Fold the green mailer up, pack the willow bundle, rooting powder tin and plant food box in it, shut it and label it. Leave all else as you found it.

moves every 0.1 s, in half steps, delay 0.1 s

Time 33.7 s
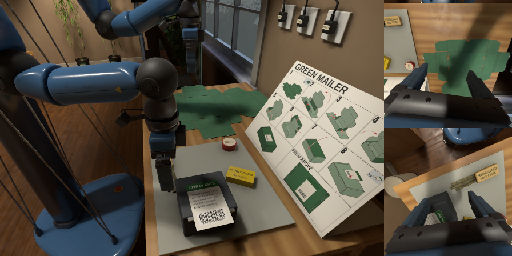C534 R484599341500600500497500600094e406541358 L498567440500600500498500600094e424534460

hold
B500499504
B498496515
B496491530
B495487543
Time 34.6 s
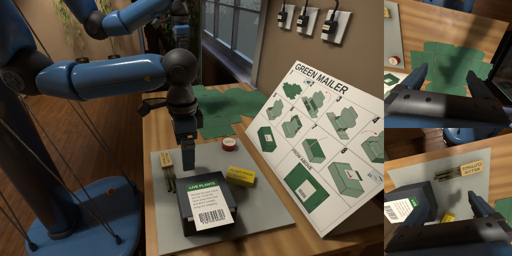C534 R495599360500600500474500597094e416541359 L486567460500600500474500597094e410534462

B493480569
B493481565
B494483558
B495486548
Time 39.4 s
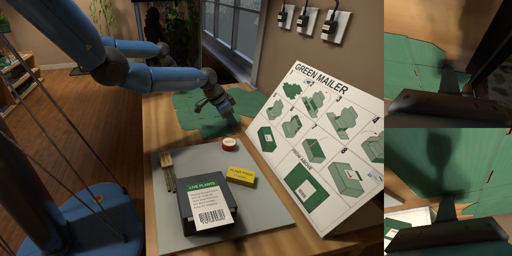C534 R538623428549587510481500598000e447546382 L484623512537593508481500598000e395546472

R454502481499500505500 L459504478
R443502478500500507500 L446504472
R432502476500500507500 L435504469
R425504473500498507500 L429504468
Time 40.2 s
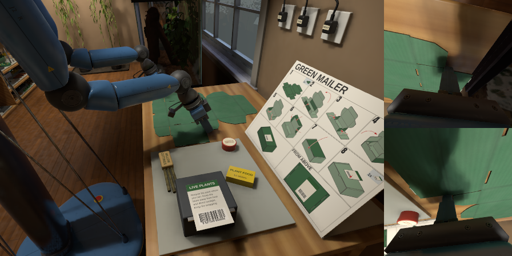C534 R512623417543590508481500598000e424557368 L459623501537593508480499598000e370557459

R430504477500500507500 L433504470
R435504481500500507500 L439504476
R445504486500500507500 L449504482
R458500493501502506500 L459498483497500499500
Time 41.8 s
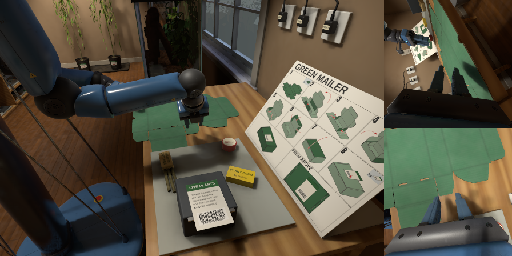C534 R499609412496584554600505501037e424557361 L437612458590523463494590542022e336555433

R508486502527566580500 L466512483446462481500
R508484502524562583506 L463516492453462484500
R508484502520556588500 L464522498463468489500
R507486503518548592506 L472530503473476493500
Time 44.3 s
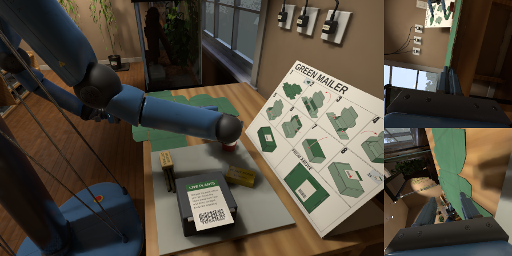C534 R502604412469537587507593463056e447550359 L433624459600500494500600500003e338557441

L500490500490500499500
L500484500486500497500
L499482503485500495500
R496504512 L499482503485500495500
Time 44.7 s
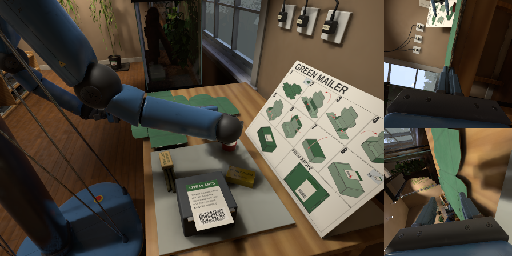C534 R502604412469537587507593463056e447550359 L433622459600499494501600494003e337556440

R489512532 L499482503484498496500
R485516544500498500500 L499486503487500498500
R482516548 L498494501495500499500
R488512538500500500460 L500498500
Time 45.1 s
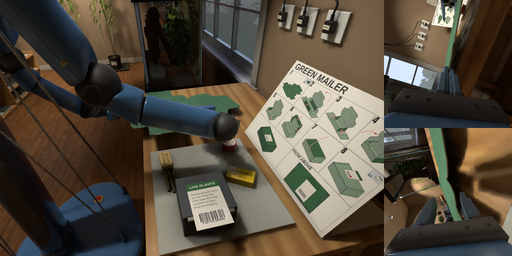C534 R500606420468537587507593463056e447550362 L433619460600496495503599483003e335556439

R493508516500500500460
R499500503500500500460
hold
R500500500500500500460
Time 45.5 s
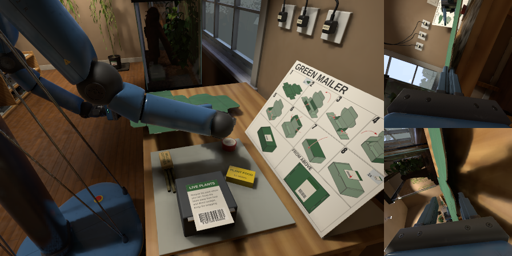C534 R499608423468537587507593463042e447550363 L433619460600496495503599483003e335556439

R500500500500500500472
hold
hold
hold
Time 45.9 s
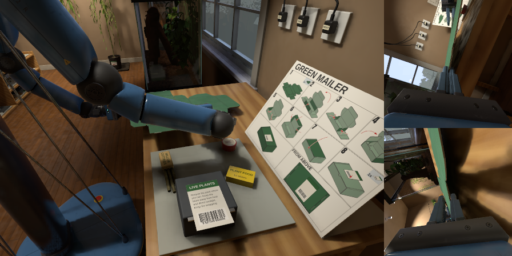C534 R499608423468537587507593463008e447550363 L433619460600496495504598483003e335556439

hold
R497494499504498484500
R494486501509492457500
R489480502513490441500
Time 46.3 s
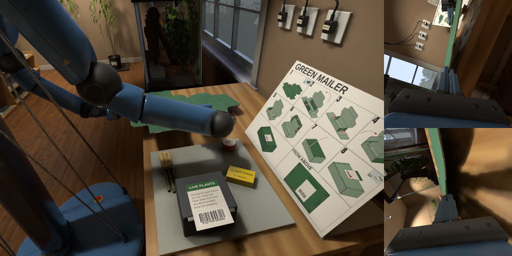C534 R498607423470538587517592465002e442552362 L433619460600496495503599483003e335556439

R487478501515488435500
R484482500515488435500
R484484500516486434500
R483488499517484436500
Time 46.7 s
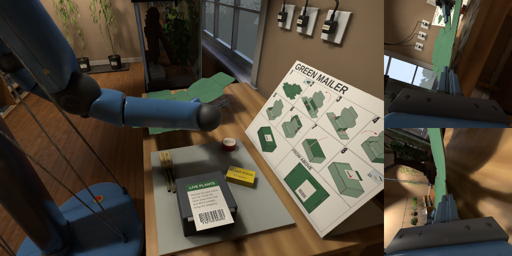C534 R496602423482541589560576477002e429556360 L433619460600496495503599484003e335556439

R482492497521480438500
R482494497521476438500
R484498496519472439500
R484500496516470441500
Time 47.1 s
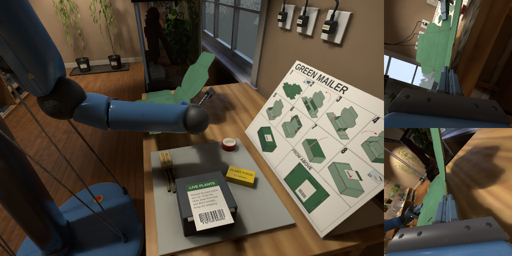C534 R492600423487534593591542498002e424557359 L433619460600496495503599483003e335556439

R485500498514470442500
R485500498512468442500
R485500498509464441500
R487500498505460443500
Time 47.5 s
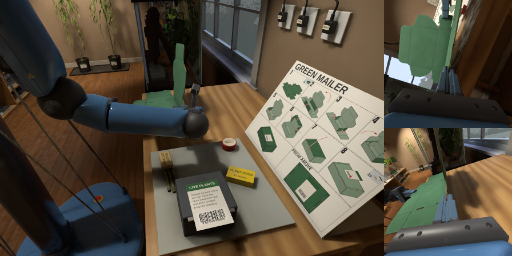C534 R489600422480530593598498522002e426557359 L433619460600496495503598482003e335556439

R488502500502460445500
R488502500499462444500
R487502501495462442500
R484504500494466440500
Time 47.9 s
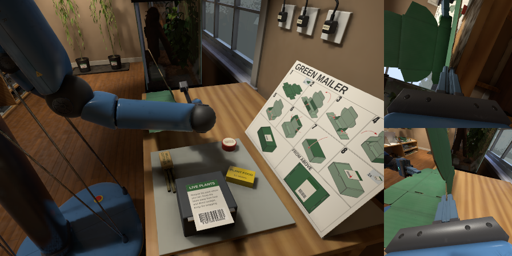C534 R487600422468539586578459548002e429556361 L433619460600496495503598482003e335556439

R481506500496472439500
R484504500497482453500
R491502501498492478500
R501502502498502508500 L504496500501502509500
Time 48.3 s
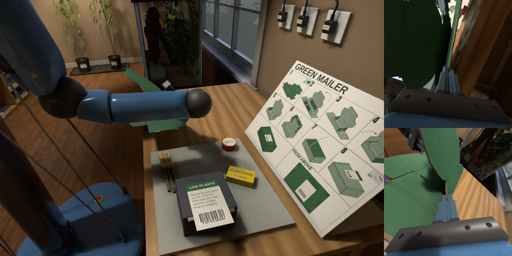C534 R484600422470552580549436560002e424557360 L433619460600495495503598482003e335556439

R509500504496514535500 L505488501496506524500
R510498505498522550500 L505484501493508535500
R509500504502528555500 L503484501493508539500
R505500501501532553500 L504482502493508539500
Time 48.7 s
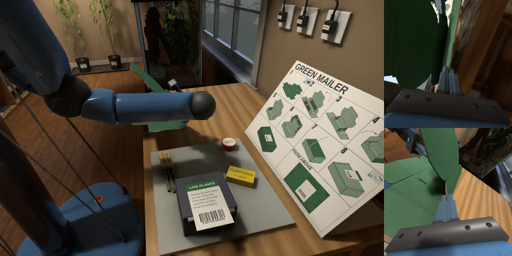C534 R486600422467544583569451554002e429556361 L433616460599514491484596478003e328552431

R504500502499534552500 L505484501493508539500
R505500504499536552500 L507486503494508541500
R505500504496536551500 L509486504494508541500
R506500506491532552500 L509490504496506533500
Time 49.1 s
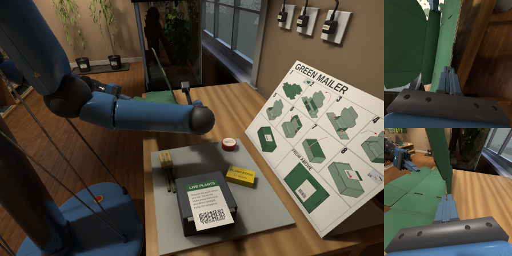C534 R488600422474533591591478534002e428556360 L434613461591538485460588475003e325551429

R509500507488530554500 L504498502499504517500
R506500506491522543500 L503502501
R502498503496510521500
hold
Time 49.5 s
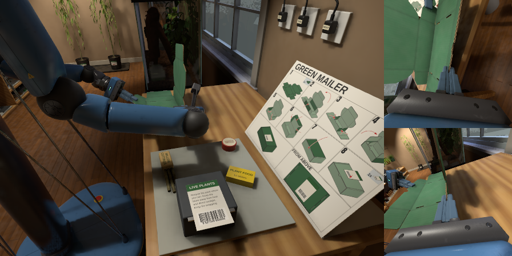C534 R490600422483532593598513513002e424557359 L435611462585549482447581474003e325551430

hold
hold
R497500502502500503526
hold
R497498502
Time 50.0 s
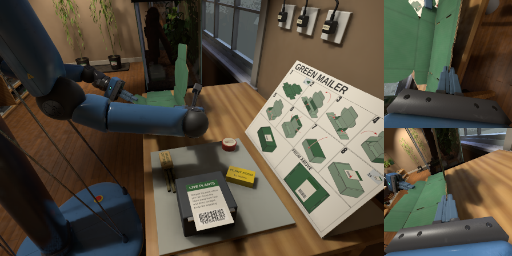C534 R490600422484532593598515512002e424557359 L435611462585549482447581474003e325551430

hold
hold
hold
R499506498494502501500 L503500498497502514500
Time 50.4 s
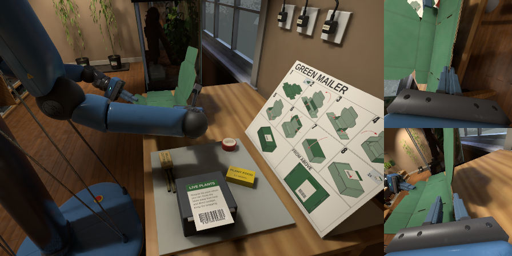C534 R490600423483531594598516512028e424557359 L435612462585550482447581475003e325551430

R495518496485504502500 L508498498495506534500
R491526496477510504500 L513496499496508547500
R487528498475516506500 L515498502496506551500
R483528499474522507500 L518500503495504554500
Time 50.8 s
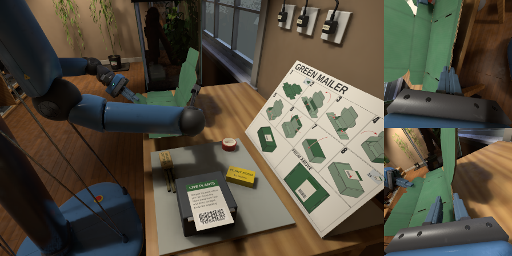C534 R489604422486540590598519506028e421558359 L437611461572566479431569477003e327553435

R480526498471528506500 L520500502495504554500
R479524501475530506500 L520500502494504552500
R479524501481530504500 L521504499494502552500
R482522501488526503500 L522504498494502552500
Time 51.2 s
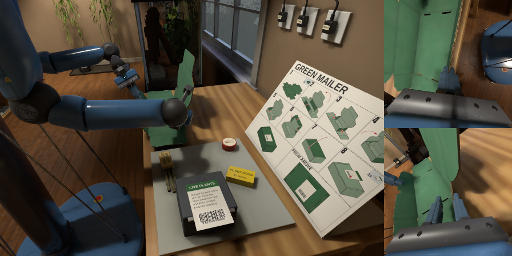C534 R485609422501557582596523483028e408559357 L441611462541588477409537479003e342558446

R486520499498518504500 L523506500494502552500
R480514502504510502500 L519504500496500540500
R471506510503504505500 L509500499498500520500
R466496525501502506500
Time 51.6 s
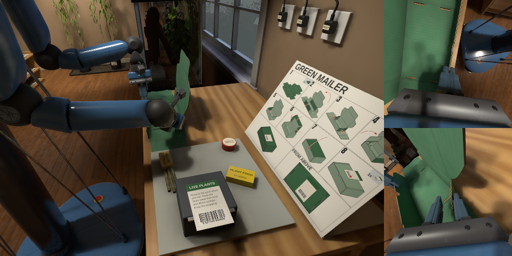C534 R481614422512561578592524468028e400558355 L445612462507596474402502480003e364558454

R468490540500500507500
R475490552499498510500
R487494557499498510500 L500502500
R501500556498500508500
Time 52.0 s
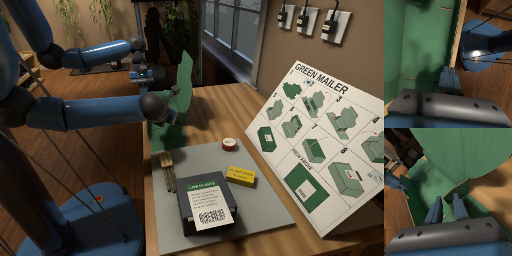C534 R475612430508562578590529467028e399558353 L445612462506596474402500479003e365558454

R518506552498500508500
R517488532500500507500
R503450501
R482436474501494495496
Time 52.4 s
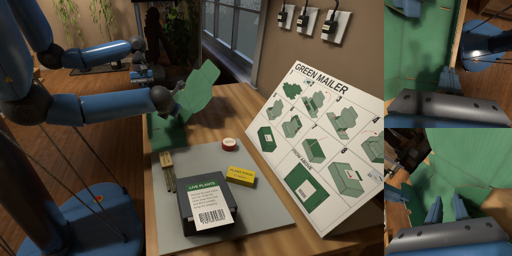C534 R477612440505563578588534467028e406558356 L445612462505596474402500480003e365558454

R465450458504482488500
R451476450507468484488
R440500443510456478500
R433514435511450475481
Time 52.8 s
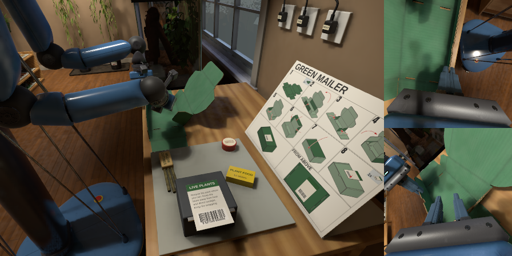C534 R468601431497560580595526484025e396557352 L445612462506596474402500479003e365558454

R430516435511448475500
R432518438511448475492
R437524442510452478500
R454540455509464483500
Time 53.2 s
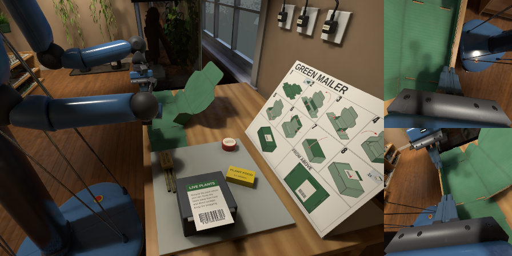C534 R455604419480557580598509518000e390557353 L445612462505596474402500479003e365558454

R476564475504480491500
R505560490500496496500
R540528497499514498500
R559506509500522500500
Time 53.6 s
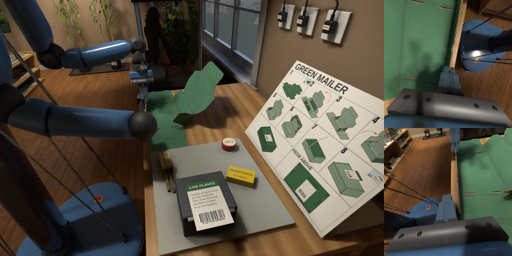C534 R451616412474556579595500532000e393557355 L445612462506596474402500480003e365558454

R556500527500518500500
R549498543499512498500
R539498553
R525500557500502500500
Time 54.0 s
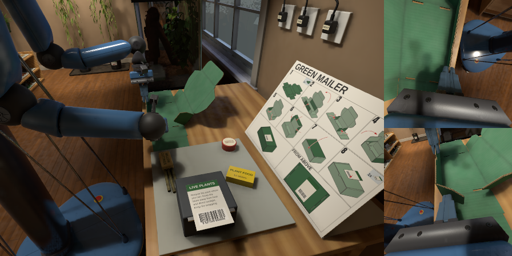C534 R463616419483556581598500521000e400558355 L445612462506596474402500479003e365558454

R507500559
R483498552
R458498542
R460486522
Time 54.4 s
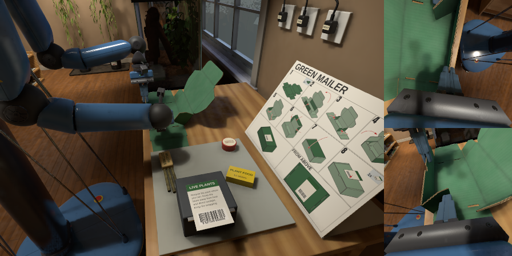C534 R464616430483556581598500521000e403558355 L445612462506596474402500479003e365558454

R485466502
R507452491
R513448487
R510460489
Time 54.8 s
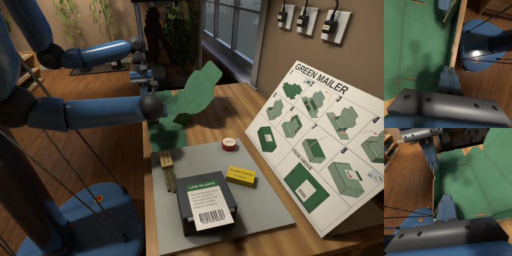C534 R459610432484556581598500520000e398558353 L445612462506596474402500480003e365558454

R504482495
hold
hold
hold
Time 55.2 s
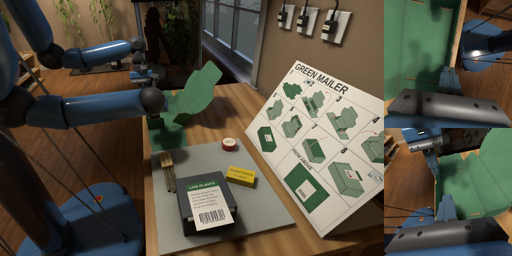C534 R461605431483556581598500520000e398558353 L445612462505596474402500480003e365558454

R514494503499472463510 L500500488501488502500
R526486505498444427516 L498500478501476502500
R532484506498434415500 L498500473499470503500
R532486506497430418524 L501502467498468504500
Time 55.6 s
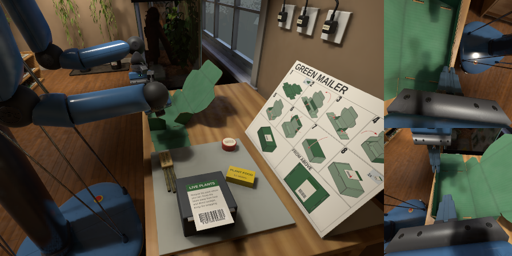C534 R464603432483563576583467546000e403558355 L444612460507597476405499470003e363558453

R533490504495428421500 L505502462497466502500
R534490503496426423519 L510502462498466501500
R534490503493422427500 L511502463498466501500
R534492505491422431508 L503502470498468501500
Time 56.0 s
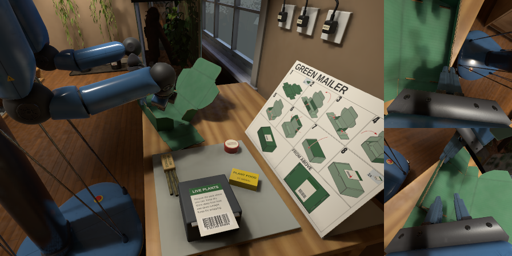C534 R470601433486574566526439575032e408559357 L445612454510597477413497451003e361558452

R531492509490420433500 L501500474498470501500
R530494510488418437508 L503500475498470501500
R530496508487418443500 L504500472498470501500
R532498506485416448508 L507500473498474501500
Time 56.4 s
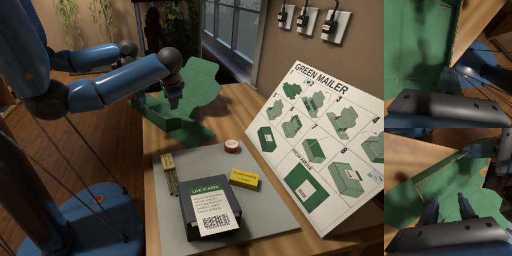C534 R478599434491586549441456567048e418558363 L446612447515597480429497430003e357558451

R534498505481416453500 L506500483497484499500
R534498505480416456508
R532500506480414463500
R530504508476412468508
